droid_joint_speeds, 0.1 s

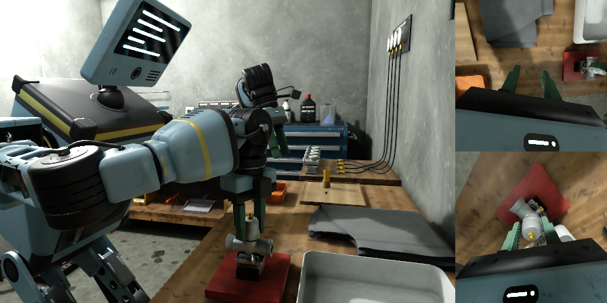R joints 121 22 -79 85 88 -102 88, 559 -95 109, 0 -1 -100, 42 91 -1, 42. L joints 127 36 -68 101 -97 102 53, 558 161 222, 32 -6 -94, -18 -98 1, 44. Torso joints 344. Base. Camera 760 -640 376, -40 90 -18, 91 40 -3

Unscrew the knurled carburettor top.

[-0.05, -0.01, 0.08, 0.01, -0.06, -0.05, 1.86, 0.62, 0.00, 0.00, 0.00, 0.00, 0.00, 0.00, 0.00, 0.60, 0.002, 0.000, 0.000, 0.00]
